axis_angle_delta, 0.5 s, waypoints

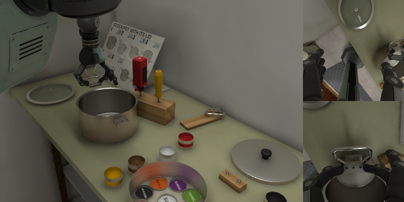R 533 51 129, 0 0 -100, 77 -64 0, 39, tips 0 -29 130, 23 78 145, 0 27 131, -23 78 145. L 441 249 293, 0 1 -100, 41 -91 -1, 126, tips 0 76 145, 23 -74 147, 0 -74 147, -23 -74 147. Base. Camera -328 -488 588, 83 30 -47, 34 -94 0

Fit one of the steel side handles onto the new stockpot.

right position: 0.0 -0.2 -1.7; rotation: 0.38 -0.91 0.16 0.1; gripper: 2.4; thumb: 0.0 1.1 -0.5; index: 0.0 0.0 0.0; middle: 0.0 -1.5 -0.6; ring: 0.0 0.0 0.0
left position: 0.0 -0.1 0.0; rotation: 0.99 -0.02 -0.12 0.1
base: 0.0 0.0 0.0
